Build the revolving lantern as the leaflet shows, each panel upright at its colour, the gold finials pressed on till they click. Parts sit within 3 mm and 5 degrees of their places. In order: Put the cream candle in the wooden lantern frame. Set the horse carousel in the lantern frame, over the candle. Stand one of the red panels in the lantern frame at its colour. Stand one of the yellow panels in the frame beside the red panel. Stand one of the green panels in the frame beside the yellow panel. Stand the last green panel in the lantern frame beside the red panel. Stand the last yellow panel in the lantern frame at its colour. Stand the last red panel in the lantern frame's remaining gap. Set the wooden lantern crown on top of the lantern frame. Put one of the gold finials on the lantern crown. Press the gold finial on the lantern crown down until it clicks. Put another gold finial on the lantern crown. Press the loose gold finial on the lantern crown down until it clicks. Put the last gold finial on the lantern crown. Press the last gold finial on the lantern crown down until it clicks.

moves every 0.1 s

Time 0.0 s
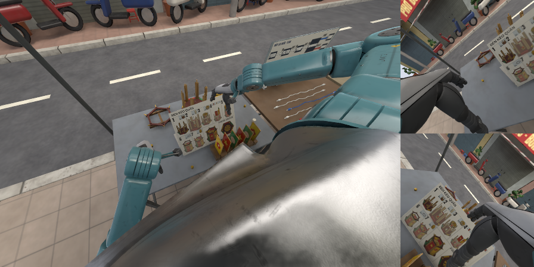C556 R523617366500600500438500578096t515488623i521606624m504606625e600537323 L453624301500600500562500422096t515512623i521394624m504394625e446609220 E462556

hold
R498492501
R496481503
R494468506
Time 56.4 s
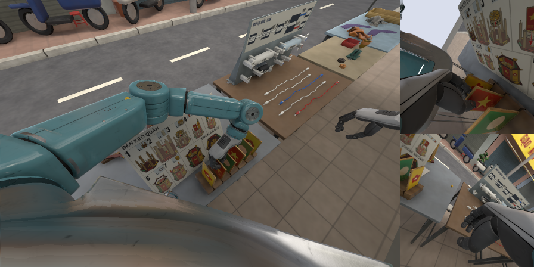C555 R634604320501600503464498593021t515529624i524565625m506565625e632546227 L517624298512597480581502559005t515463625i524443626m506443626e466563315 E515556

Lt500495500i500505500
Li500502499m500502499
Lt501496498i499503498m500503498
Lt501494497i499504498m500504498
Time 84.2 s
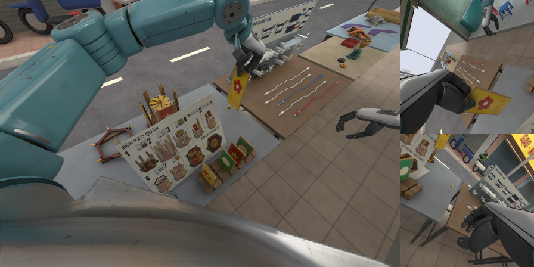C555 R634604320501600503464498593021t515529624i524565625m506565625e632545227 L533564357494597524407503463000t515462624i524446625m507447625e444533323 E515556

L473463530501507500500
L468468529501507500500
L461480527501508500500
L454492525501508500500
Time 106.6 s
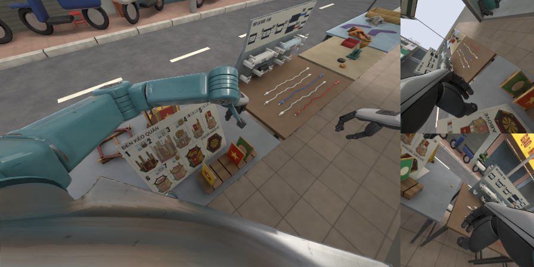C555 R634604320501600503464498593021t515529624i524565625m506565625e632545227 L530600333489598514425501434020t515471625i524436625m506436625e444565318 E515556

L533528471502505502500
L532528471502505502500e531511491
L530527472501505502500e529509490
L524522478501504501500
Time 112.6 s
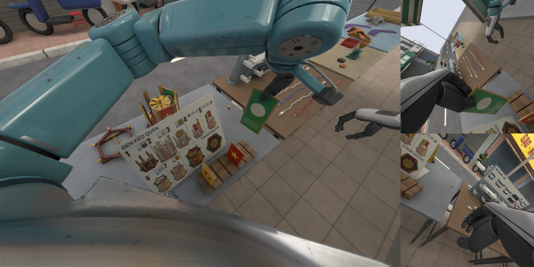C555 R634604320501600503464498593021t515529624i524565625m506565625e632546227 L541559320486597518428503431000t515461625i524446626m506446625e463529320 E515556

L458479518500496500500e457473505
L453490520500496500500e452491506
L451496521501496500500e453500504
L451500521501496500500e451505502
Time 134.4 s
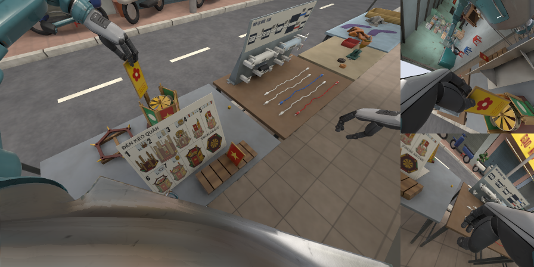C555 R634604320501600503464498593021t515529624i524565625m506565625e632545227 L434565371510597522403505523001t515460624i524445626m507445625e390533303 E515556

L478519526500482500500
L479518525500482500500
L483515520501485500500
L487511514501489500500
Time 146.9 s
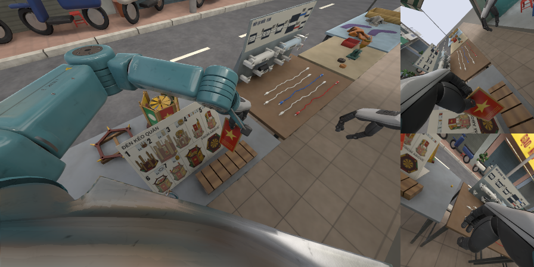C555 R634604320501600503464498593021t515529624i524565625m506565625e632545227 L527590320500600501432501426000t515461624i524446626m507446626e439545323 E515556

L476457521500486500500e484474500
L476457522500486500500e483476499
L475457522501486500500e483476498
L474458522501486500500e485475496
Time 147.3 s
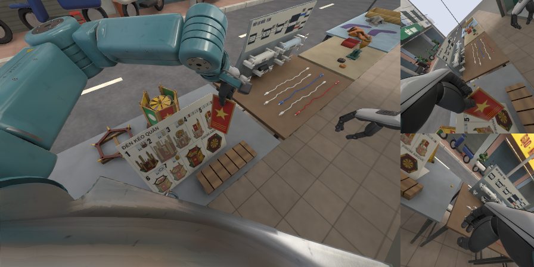C555 R634604320501600503464498593021t515529624i524565625m506565625e632546227 L517573328501600501447502415000t515461624i524446626m507446626e431534323 E515556

L473461524501485500500e483480496
L470465526501485500500e483483495
L466473530500485501500e481487495
L464479533501485501500
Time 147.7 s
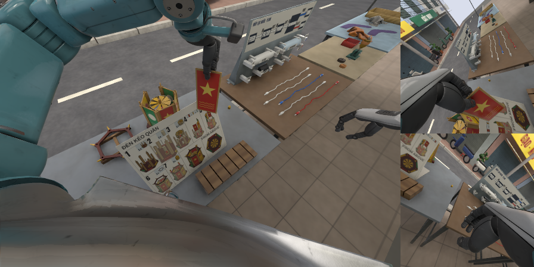C555 R634604320501600503464498593021t515529624i524565625m506565625e632545227 L503556341500600503470503405000t515461624i524446626m507446626e424526320 E515556

L461490534501485500500
L460497535501486500500
L459500536501486500500
L460500536501486501500
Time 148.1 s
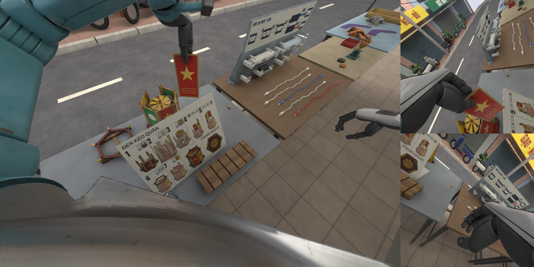C555 R634604320501600503464498593021t515529624i524565625m506565625e632545227 L486553356500600504491504400000t515461624i524446626m507446626e414527317 E515556

L460501535501486501500e483501494
L460503535501486501500e485500493
L460506535501486500500
L460511534501486500500
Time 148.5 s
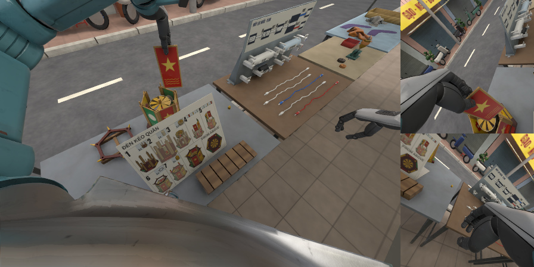C555 R634604320501600503464498593021t515529624i524565625m506565625e632546227 L468555371498600504512504401000t515461624i524446626m507446626e408528315 E515556

L461515534501486501500
L463518533501486501500
L463521532501486500500
L463524532501486500500
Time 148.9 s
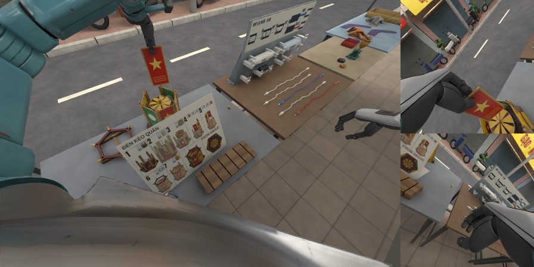C555 R634604320501600503464498593021t515529624i524565625m506565625e632546227 L451562385497600504532505405000t515461624i524446626m507446626e405532314 E515556

L464524532501486501500e502506501
L467523530501487501500
L473517525501489501500
L480513518501492501500
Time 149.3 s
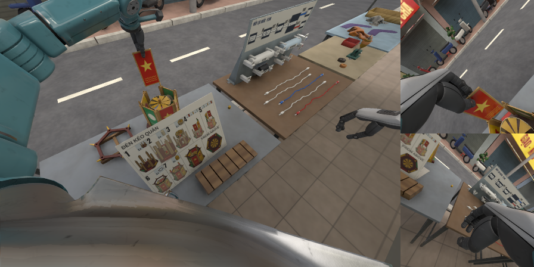C555 R634604319501600503464498593021t515529624i524565625m506565625e632545227 L437571398496600504550505413000t515461624i524446626m507446626e408534315 E515556

L490506509
L497502502501499500500
L501500500
L501500500
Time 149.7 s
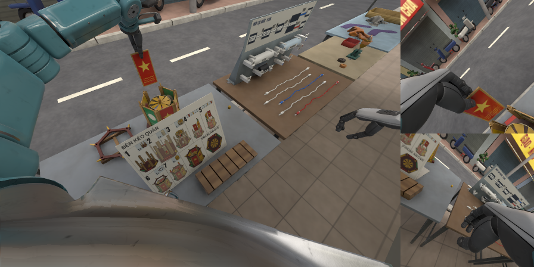C555 R634604319501600503464498593021t515529624i524565625m506565625e632545227 L434573400495600505553506415000t515461624i524446626m507446626e409535316 E515556

hold
hold
hold
hold
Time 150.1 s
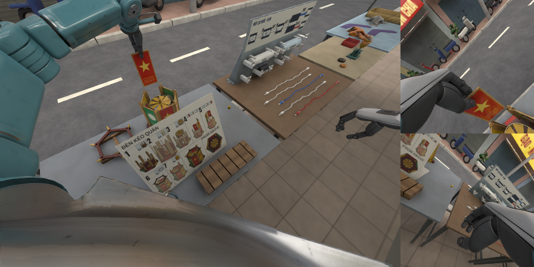C555 R634604319501600503464498593021t515529624i524565625m506565625e632545227 L434573400495600505553507415000t515461624i524446626m507446626e409535316 E515556

hold
L501499501
hold
hold
hold
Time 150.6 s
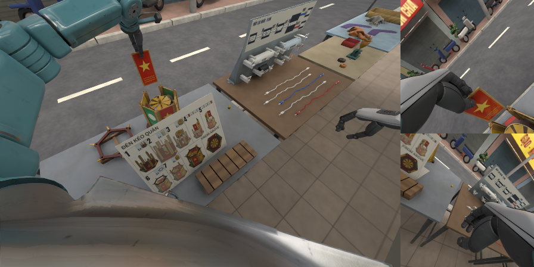C555 R634604319501600503464498593021t515529624i524565625m506565625e632545227 L435573400495600505553507415000t515461624i524446626m507446626e409535316 E515556

L500506500
L500512500
L500515500
L500514500500499499500
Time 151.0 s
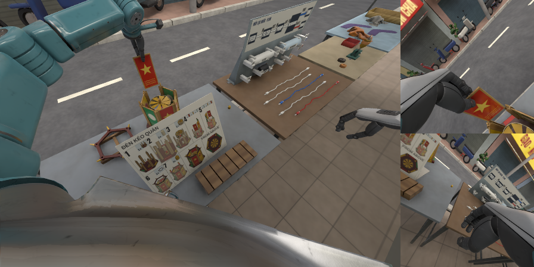C555 R634604319501600503464498593021t515529624i524565625m506565625e632545227 L435578400495600505553507415000t515461624i524446626m507446626e409537316 E515556

L500513500
L500511500500500500500
L500511500
L500510500
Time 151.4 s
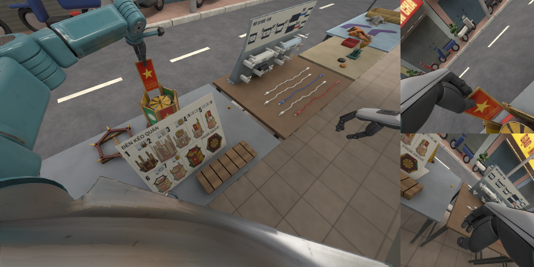C555 R634604319501600503464498593021t515529624i524565625m506565625e632545227 L435583400495600504553506415000t515461624i524446626m507446626e409539316 E515556

L500505500
hold
hold
L500500500
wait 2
L500510499
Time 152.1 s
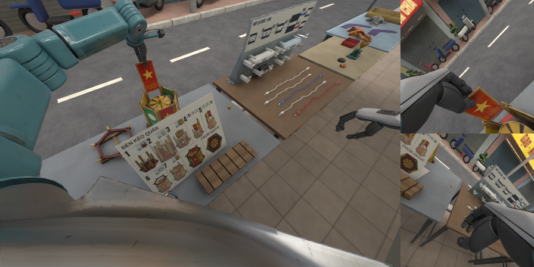C555 R634604319501600503464498593021t515529624i524565625m506565625e632545227 L435583400495600505553506415000t515461624i524446626m507446626e409540316 E515556

L499520499500500499500
L499526499
L499529500e500508499
L500532500
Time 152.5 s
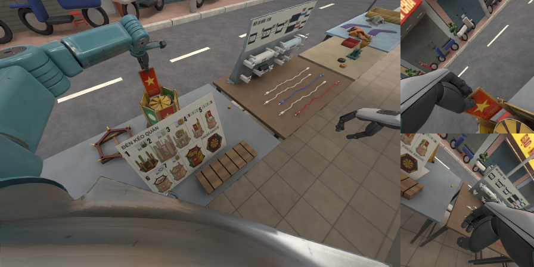C555 R634604320501600503464498593021t515529624i524565625m506565625e632545227 L434594400496600505553506416000t515461624i524446626m507446626e408544316 E515556

L500534500
L500536500
L500535500
L500531499
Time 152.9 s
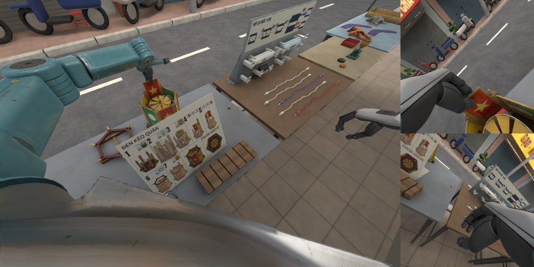C555 R634604320501600503464498593021t515529624i524565625m506565625e632545227 L434609400496600504553506415000t515461624i524446626m507446626e410550316 E515556

L500526499
L501521500
L501516500
L500512499
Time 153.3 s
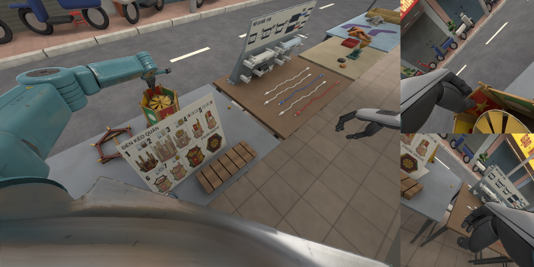C555 R634604320501600503464498593021t515529624i524565625m506565625e632545227 L434618400496600505553506415000t515461624i524446626m507446626e412555315 E515556

L500510499
L501506500
L501503500
hold
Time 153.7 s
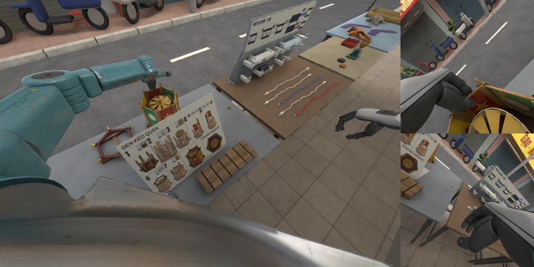C555 R634604320501600503464498593021t515529624i524565625m506565625e632545227 L434621400496600505553506415000t515461624i524446626m507446626e413556315 E515556

hold
L500500499t500497499i500502499m500502499
L500499499t500501500i500501500m500501500
Li500499500m500499500
L500497500t500502500i499499500m500498500
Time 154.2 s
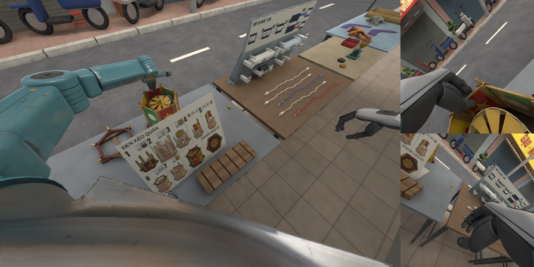C555 R634604320501600503464498593021t515529624i524565625m506565625e632545227 L434621400496600505553506415003t515462624i524444626m507445626e413556315 E515556

L500491500t500502500i499498500
L500485500t500503500i500497500m500497500
L500482500t500508500i500491499m500492499e496489501
L500480500t500506500i500493499
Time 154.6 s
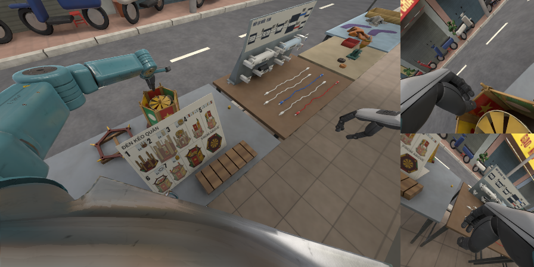C555 R634604320501600503464498593021t515529624i524565625m506565625e632545227 L434615400496600505553506416013t515467624i523439626m507439626e411554316 E515556

L500481500t500505500
L500484500
L500491500
hold
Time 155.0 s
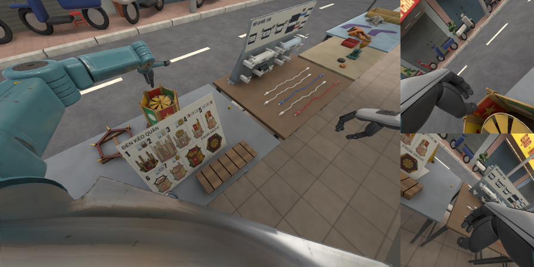C555 R634604320501600503464498593021t515529624i524565625m506565625e632545227 L435609400496600505553506415019t515470624i523436625m507436625e410551316 E515556

hold
L500489500t500503500i501497500m500498500
L499476500t500505500i501496500m500496500
L499465500
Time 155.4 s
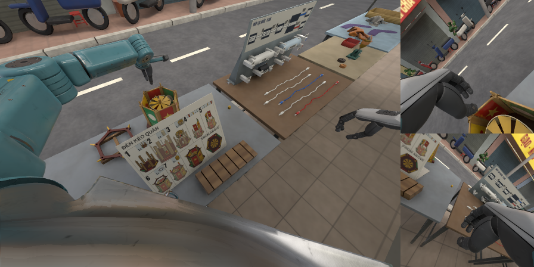C555 R634604320501600503464498593021t515529624i524565625m506565625e632545227 L434603400496600505553506416025t515473624i524433625m507433625e409549315 E515556

L500460500i500498500
L500458500e498480501
L500458500
L500457500
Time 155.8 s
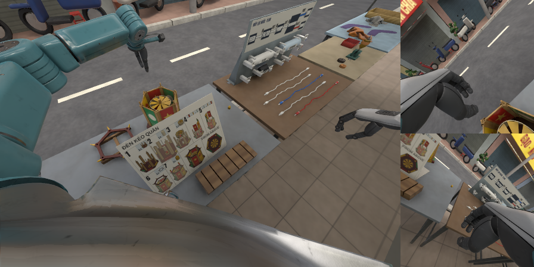C555 R634604320501600503464498593021t515529624i524565625m506565625e632546227 L434585400496600505553506416028t515475624i524432625m507432625e408541316 E515556

L500459500
L500466500
L500475500
L500486500
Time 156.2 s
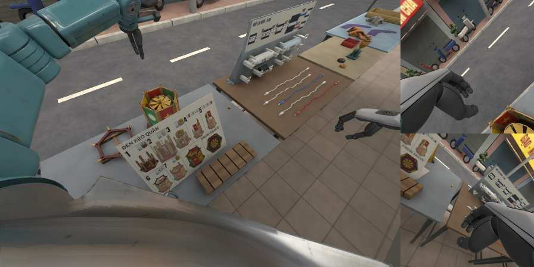C555 R634604320501600503464498593021t515529624i524565625m506565625e632546227 L434571400496600505553506415028t515475624i524432625m507432625e409536316 E515556

L500495500
hold
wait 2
L500501500
L501504498498502499500
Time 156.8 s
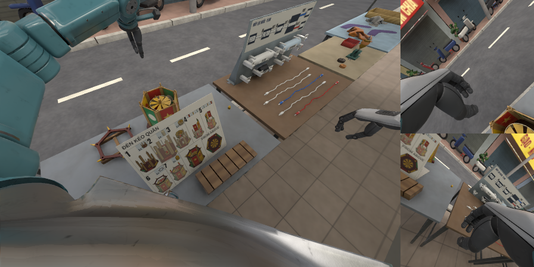C555 R634604320501600503464498593021t515529624i524565625m506565625e632546227 L434571400497600504553505415028t515475624i524432625m507432625e409535316 E515556

L502508494495504498500
L501510491493507497500e495508498
L501512488492509496500e493513497
L501515486490512496500e492517495
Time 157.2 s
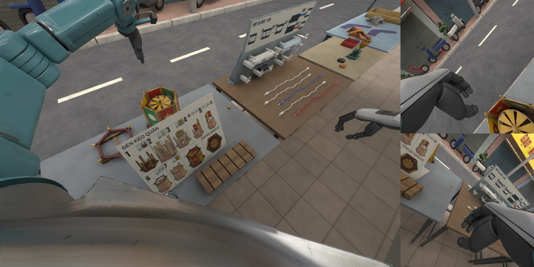C555 R634604320501600503464498593021t515529624i524565625m506565625e632546227 L435576395501600494543494410028t515475624i524432625m507432625e407538315 E515556

L500515483489514495500e491518494
L497515481489516494500e489518493
L494513480490518493500e488520491
L491511478491520492500e486520489
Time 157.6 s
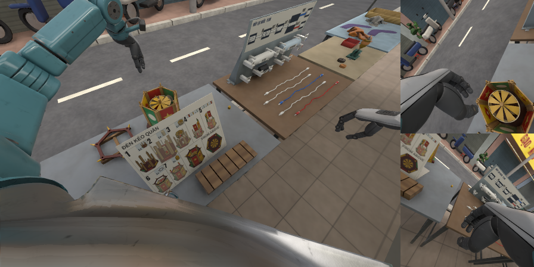C555 R634604320501600503464498593021t515529624i524565625m506565625e632546227 L434581386507597477518477404028t515475624i524432625m507432625e402546312 E515556

L487508477493521492500e484519487
L482505477495522492500e484519485
L478502477497523492500e484518483
L475499477500523492500e483515482
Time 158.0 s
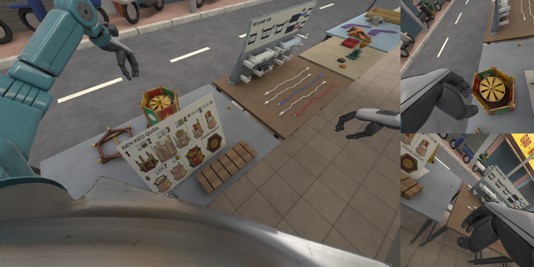C555 R634604320501600503464498593021t515529624i524565625m506565625e632545227 L426583376509595469482471406028t515475624i524432625m507432625e395554306 E515556

L472496477503523493500e483513482
L470493478505522495500e483511480
L469491479507521496500e484509480
L469489480509520497500e485507481
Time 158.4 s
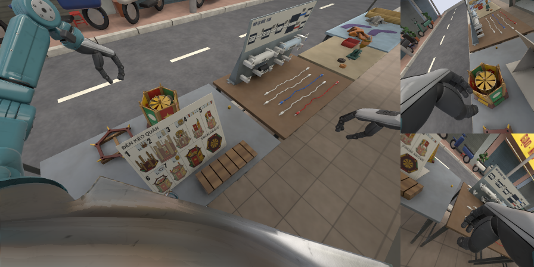C555 R634604320501600503464498593021t515529624i524565625m506565625e632545227 L413580367507597475451482415028t515475624i524432625m507432625e388559297 E515556

L471488481510519498500e486505481
L473487482510517499500e488502483
L475487484510515501500e489500485
L478487486509513502500e491499487
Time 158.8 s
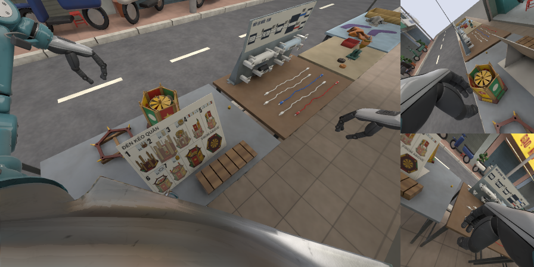C555 R634604320501600503464498593021t515529624i524565625m506565625e632545227 L402575360503599490432495427028t515475624i524432625m507432625e382561289 E515556

L483489488508512502500e492499489
L486490490507509501500e494499491
L490493493505507501500
L494495496503504501500
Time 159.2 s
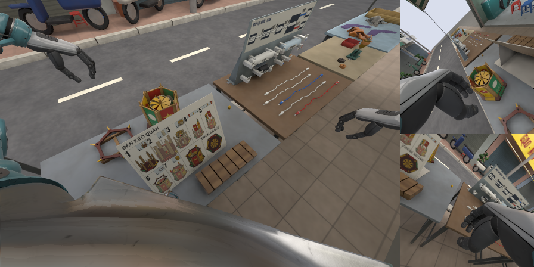C555 R634604320501600503464498593021t515529624i524565625m506565625e632546227 L396571356500600499423500436028t515475624i524432625m507432625e379561285 E515556

L497498498502502501500
hold
hold
hold
L496510496499500500500
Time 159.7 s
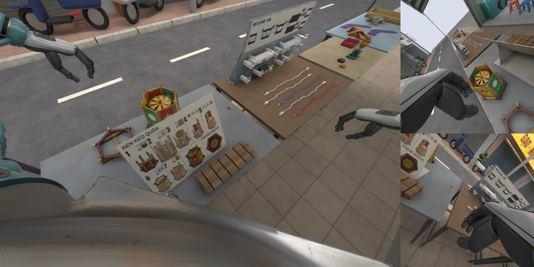C555 R634604320501600503464498593021t515529624i524565625m506565625e632546227 L395571356500600500422500437028t515475624i524432625m507432625e379561284 E515556

L492521492
L489533487
L487540484
L485543483
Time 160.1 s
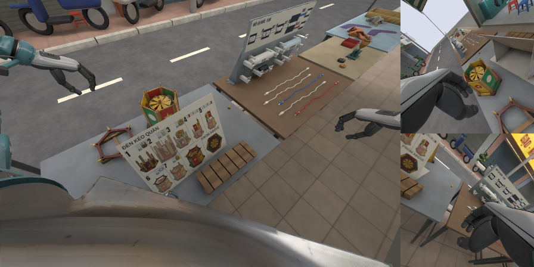C555 R634604320501600503464498593021t515529624i524565625m506565625e632546227 L391584351500600500422500437028t515475624i524432625m507432625e379569277 E515556

L485544483
L485544483
L485544483
L485544483
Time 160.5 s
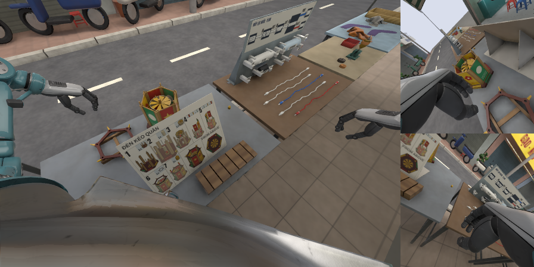C555 R634604320501600503464498593021t515529624i524565625m506565625e632546227 L384603344500600500422500437028t515475624i524432625m507432625e381579268 E515556

L486544482
L485544483
L485544483
L485544483
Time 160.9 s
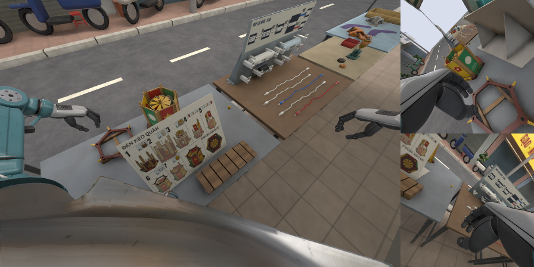C555 R634604320501600503464498593021t515529624i524565625m506565625e632546227 L378622336500600500422500437028t515475624i524432625m507432625e384586260 E515556

L485544483
L486543483
L487541483
L489533487
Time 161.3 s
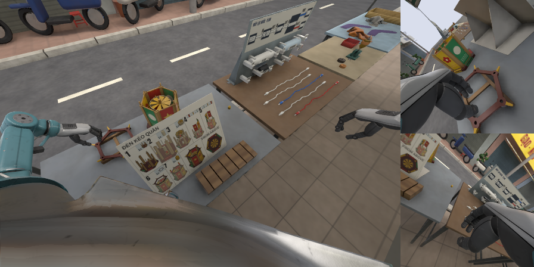C555 R634604320501600503464498593021t515529624i524565625m506565625e632546227 L372640329500600500422500437028t515475624i524432625m507432625e387590256 E515556

L492523491
L496511496
hold
L500500500
hold
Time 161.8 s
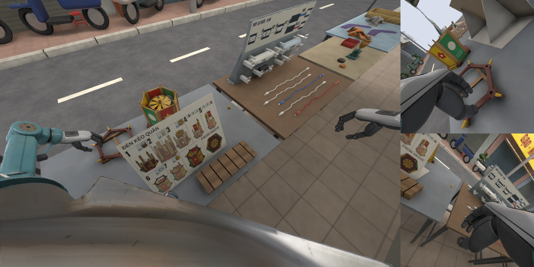C555 R634604320501600503464498593021t515529624i524565625m506565625e632546227 L370647326500600500422500437028t515475624i524432625m507432625e387590256 E515556

hold
L499506500500499500500
L498513500
L499517500
